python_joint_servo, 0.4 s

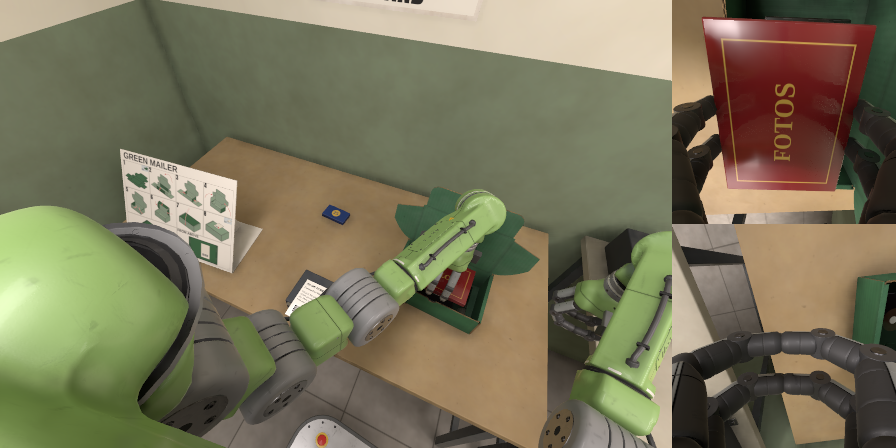R joints 9 5 66 41 58 -145 -36, 560 -270 194, 0 0 -100, 8 100 0, 0, tips 18 -6 127, 18 4 127, -18 5 127, -18 -6 127. L joints -22 24 38 40 45 -127 -112, 583 -6 130, 0 0 -100, 100 2 0, 104, tips 18 61 148, 18 -59 147, -18 -60 147, -18 60 147. Torso joints 753. Base. Camera 101 38 815, 55 33 -77, 51 -86 0
right.servo_j([0.149, 0.084, 1.144, 0.720, 1.010, -2.532, -0.632])
right.gripper.move(0.000)
right.move_thumb(0.018, -0.006, 0.127)
right.move_index(0.018, 0.004, 0.127)
right.move_middle(-0.018, 0.005, 0.127)
right.move_ring(-0.018, -0.006, 0.127)
left.servo_j([-0.387, 0.414, 0.664, 0.696, 0.781, -2.213, -1.953])
left.gripper.move(0.104)
left.move_thumb(0.018, 0.061, 0.148)
left.move_index(0.018, -0.059, 0.147)
left.move_middle(-0.018, -0.060, 0.147)
left.move_ring(-0.018, 0.060, 0.147)
torso.move(0.753)
base.move(0.000, 0.000, 0.000)

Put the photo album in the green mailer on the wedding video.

right.servo_j([0.149, 0.085, 1.142, 0.719, 1.009, -2.531, -0.633])
right.move_thumb(0.018, -0.010, 0.129)
right.move_index(0.018, 0.007, 0.128)
right.move_middle(-0.018, 0.007, 0.128)
right.move_ring(-0.018, -0.007, 0.128)
left.servo_j([-0.377, 0.506, 0.559, 0.654, 0.727, -2.124, -2.016])
left.gripper.move(0.089)
left.move_thumb(0.018, 0.042, 0.150)
left.move_index(0.018, -0.027, 0.148)
left.move_middle(-0.018, -0.026, 0.148)
left.move_ring(-0.018, 0.027, 0.147)
